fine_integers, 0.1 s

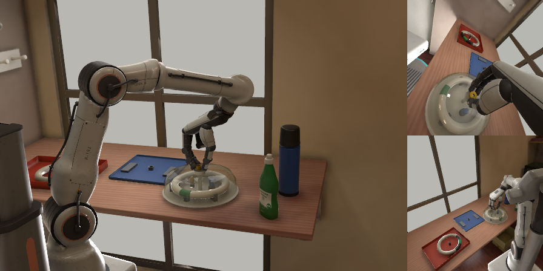R 504 -150 870, -2 1 -100, 18 98 0, 16, tips 21 46 176, 34 83 178, 9 84 177, -14 58 83, -30 58 75. Base. Camera -749 -806 1433, 85 43 -31, 44 -90 -3
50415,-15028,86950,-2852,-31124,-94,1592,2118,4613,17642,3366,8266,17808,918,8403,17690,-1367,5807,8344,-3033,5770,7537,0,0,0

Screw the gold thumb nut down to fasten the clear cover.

50387,-14971,86916,-6749,-30557,-68,113,2227,6127,17202,3187,7378,17516,889,7813,17415,-1466,5888,8076,-3027,5844,7341,-9,1,0
